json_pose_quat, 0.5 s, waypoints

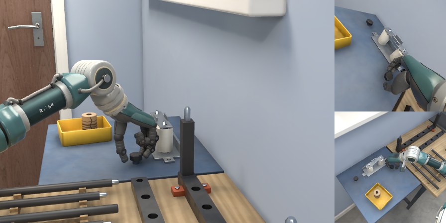R 441 -402 823, 0 0 -100, 100 9 0, 38, tips 15 20 124, 24 73 125, 7 73 125, -10 40 66, -21 39 59. Base. Camera 10 -1204 1197, 52 80 -29, 84 -54 0
{"arm": {"position": [0.441, -0.402, 0.823], "rotation": [0.002, -0.676, -0.737, 0.001], "gripper": 0.038, "thumb": [0.015, 0.020, 0.124], "index": [0.024, 0.073, 0.125], "middle": [0.007, 0.073, 0.125], "ring": [-0.010, 0.040, 0.066], "little": [-0.021, 0.039, 0.059]}, "base": [0.000, 0.000, 0.000]}

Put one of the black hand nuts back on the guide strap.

{"arm": {"position": [0.441, -0.402, 0.824], "rotation": [0.001, -0.680, -0.733, 0.002], "gripper": 0.024, "thumb": [0.015, 0.025, 0.125], "index": [0.024, 0.066, 0.125], "middle": [0.007, 0.064, 0.126], "little": [-0.021, 0.040, 0.059]}}
